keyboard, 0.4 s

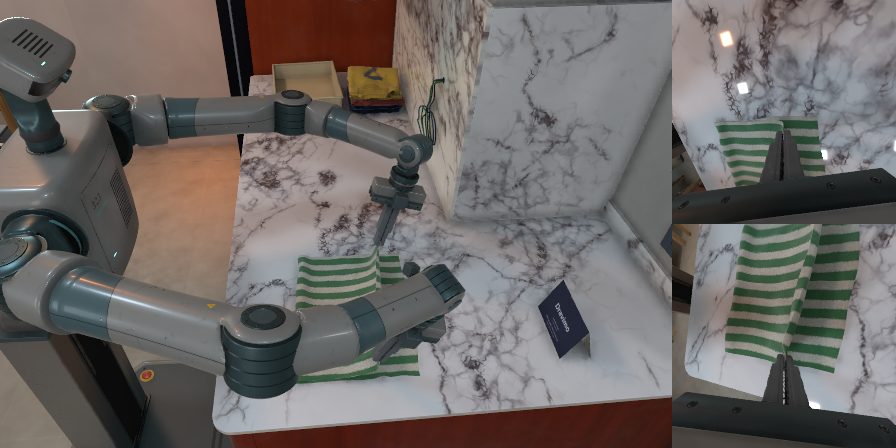R 86 894 601, -33 94 13, 94 33 4, 4. L 107 890 944, -27 95 -15, 96 28 4, 2. Base. Camera 959, 0 66 75, 100 1 0

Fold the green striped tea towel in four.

R> d21 f22 k3 q1 j3 L> d21 f25 w1 i2 e1 x2
